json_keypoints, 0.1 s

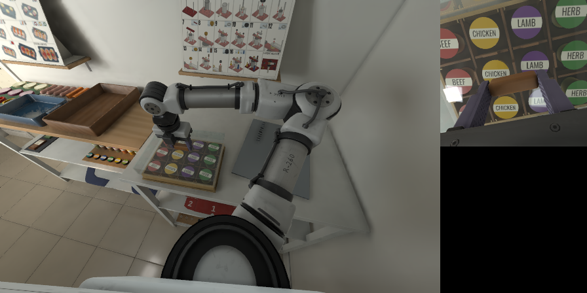R 606 175 114, 16 -5 -99, -13 -99 2, 60. Base. Camera 248 5 535, 65 4 -76, 6 -100 0
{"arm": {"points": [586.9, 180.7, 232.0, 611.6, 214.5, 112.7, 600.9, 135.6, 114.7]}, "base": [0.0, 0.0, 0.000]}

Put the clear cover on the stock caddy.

{"arm": {"points": [585.8, 181.7, 227.7, 610.1, 208.0, 108.6, 601.4, 143.3, 110.5]}}
